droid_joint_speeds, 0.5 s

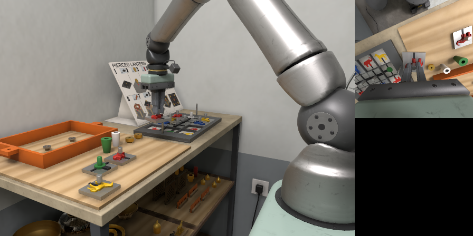R joints 18 35 -11 86 8 60 -15, 557 -247 124, 0 0 -100, 28 96 0, 12. Torso joints 477. Base. Camera 52 559 328, 46 -86 -24, -88 -47 1

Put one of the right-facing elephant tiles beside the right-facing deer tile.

[-0.01, 0.11, -0.32, -0.14, 0.24, 0.08, 1.09, 1.00, 0.000, 0.000, 0.000, 0.000]
